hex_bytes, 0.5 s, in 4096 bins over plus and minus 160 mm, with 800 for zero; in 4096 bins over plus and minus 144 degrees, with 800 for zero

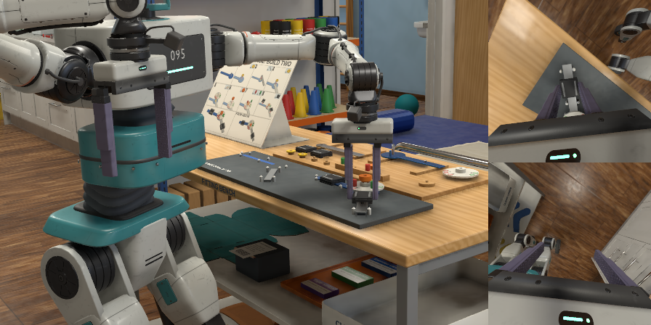R -187 283 1194, 0 100 0, -54 0 -84, 128. L 242 473 1578, 0 100 0, -98 0 20, 43. Base. Camera 522, -1 24 97, 100 4 0

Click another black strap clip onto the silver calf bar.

8008008008008008000007FD8098A0800800800BD4800800800
